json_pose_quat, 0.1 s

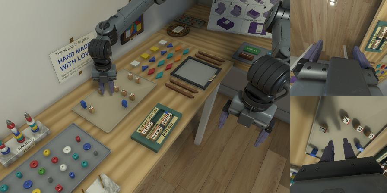R 329 -306 68, 0 0 -100, -66 75 0, 30. L 330 240 216, 0 0 -100, 0 -100 0, 94. Base. Camera 778 247 725, -56 -43 -71, -60 80 -1
{"right": {"position": [0.329, -0.306, 0.068], "rotation": [0.001, -0.351, 0.936, 0.002], "gripper": 0.030}, "left": {"position": [0.330, 0.240, 0.216], "rotation": [0.000, 1.000, 0.000, 0.000], "gripper": 0.094}, "base": [0.000, 0.000, 0.000]}

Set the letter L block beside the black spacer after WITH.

{"right": {"position": [0.330, -0.342, 0.067], "rotation": [0.002, -0.157, 0.988, 0.002]}}
